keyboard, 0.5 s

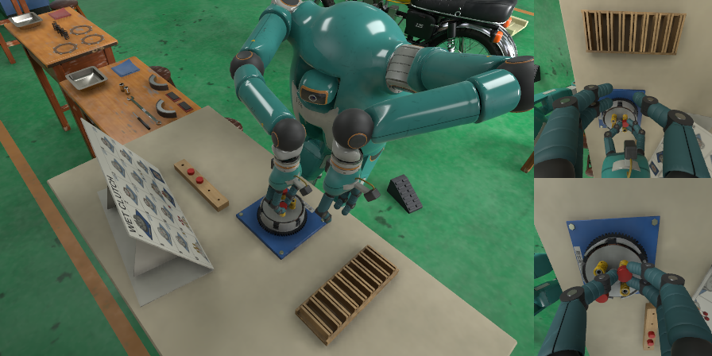R 52 743 617, 0 100 1, -75 1 -67, 9, tips 0 -14 145, 12 13 146, -12 12 146. L 160 643 511, 1 100 0, -76 1 -65, 27, tips 0 23 145, 12 -22 146, -12 -22 146. Base. Camera 848, 1 72 69, 100 -1 0

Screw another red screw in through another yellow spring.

R> s1 k1 e63 j1 x9
